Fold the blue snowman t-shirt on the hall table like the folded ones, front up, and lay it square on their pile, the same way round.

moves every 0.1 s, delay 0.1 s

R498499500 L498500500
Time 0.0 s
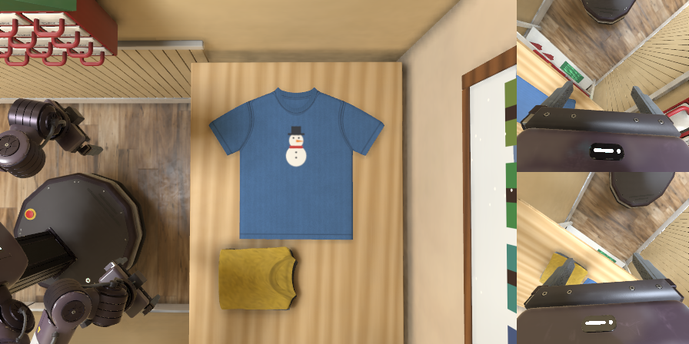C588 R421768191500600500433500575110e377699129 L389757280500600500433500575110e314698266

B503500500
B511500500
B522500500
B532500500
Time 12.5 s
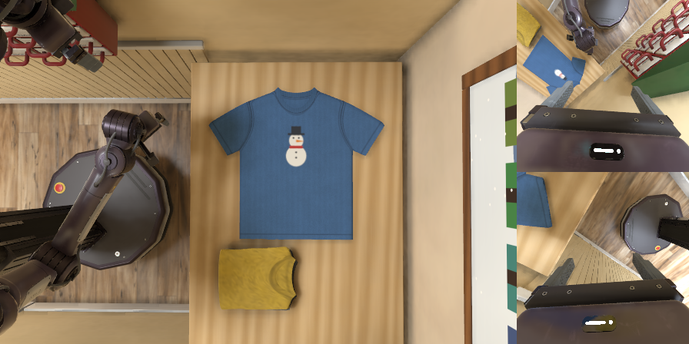C588 R419793281500600500425500434110e376748202 L420674308500600500433500575110e345616293

B514496477
B521494465
B527492454
B533489445
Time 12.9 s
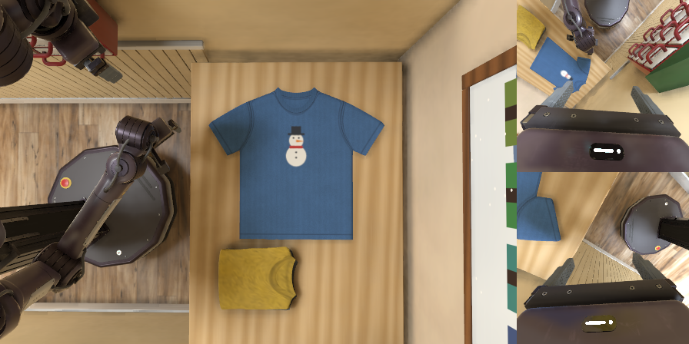C588 R429793276501600500419500441110e380748201 L432674303500600500440500580110e355616294

B537487438
B540486432
B543486427
B544485424
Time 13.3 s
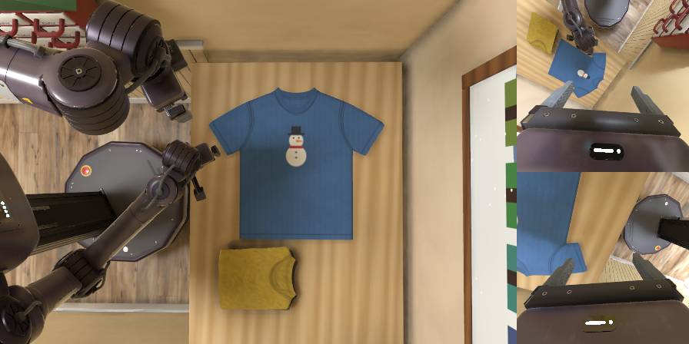C588 R455793260500600500409500458110e390748197 L464675286500600500457500590110e383616293

R499499499 B543485424
B542485427
B541486431
B538487436
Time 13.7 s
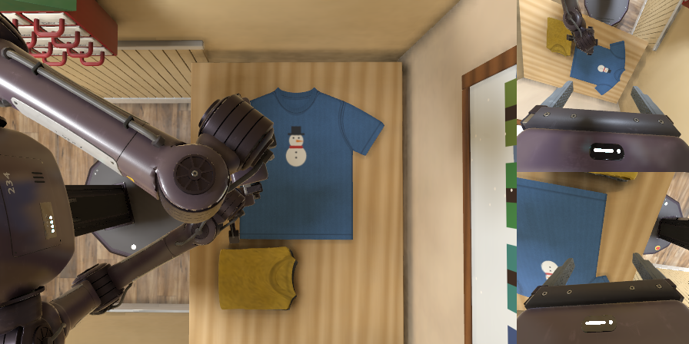C588 R479793236500600500402500480110e401748190 L494675259500600500479500598110e416616285

B533489444
B527491453
B521494463
B514496475
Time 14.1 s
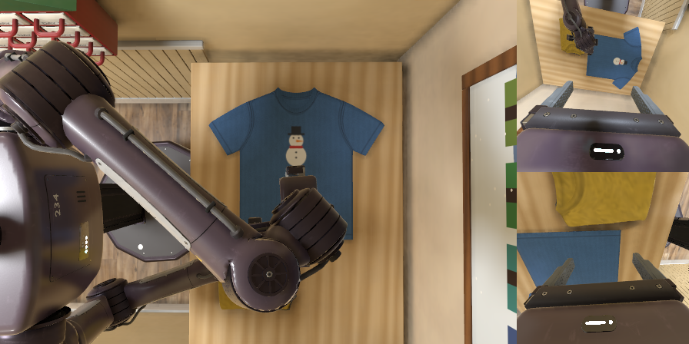C588 R493794215500600500400500496110e408748182 L511675235499600500495500600110e440615273

B508498487
hold
hold
hold
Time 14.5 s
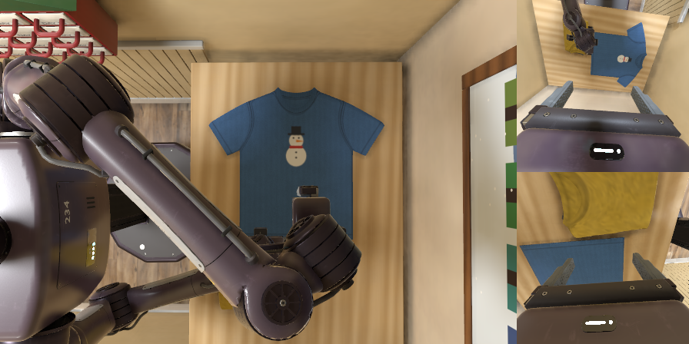C588 R495793211500600500400500500110e410748180 L513674231500600500498500600110e447615270

hold
hold
hold
hold
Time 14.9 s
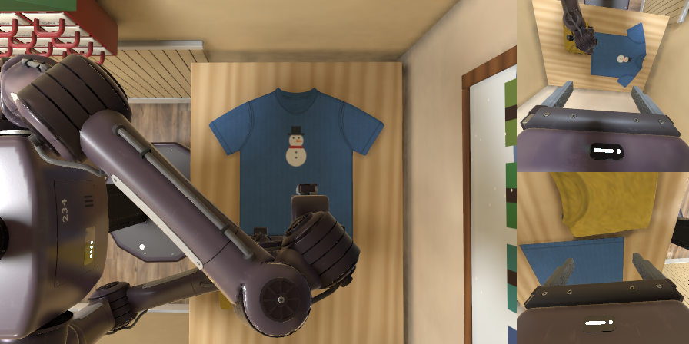C588 R495793211500600500400500499110e411748180 L513674231500600500498500600110e447616269

hold
hold
L498500501
L499503501500502500500
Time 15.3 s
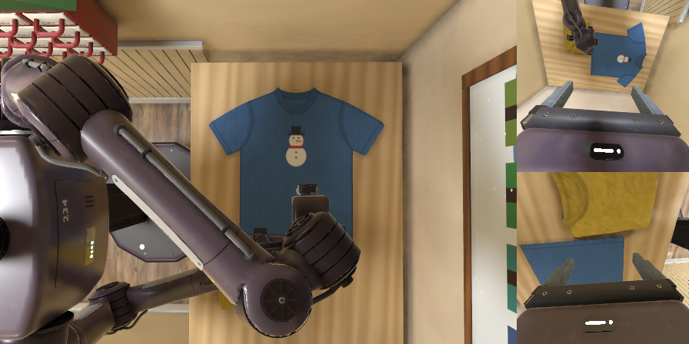C588 R495793211500600500400500499110e411748180 L513674231500600500498500600110e447616269

L501506501501506500500
L503510501501511499500
L504514501501515499500e512509504
L506517501501519499500e515512504
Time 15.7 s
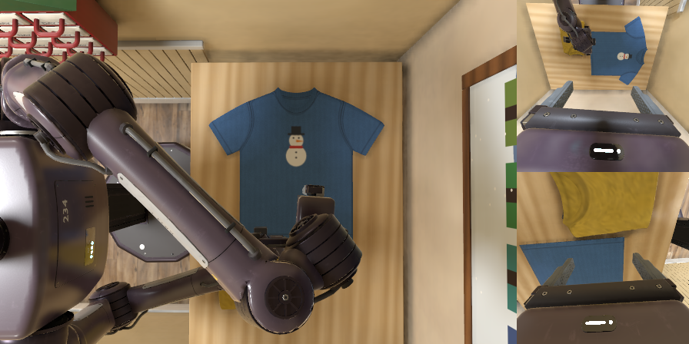C588 R495793211500600500400500499110e411748180 L515678231501600501511499599110e448616270

L508520500502523498500e515512505
L509523499502526498500e516514507
L511525498501529497500e519517509
L512526498501532496500e519518511
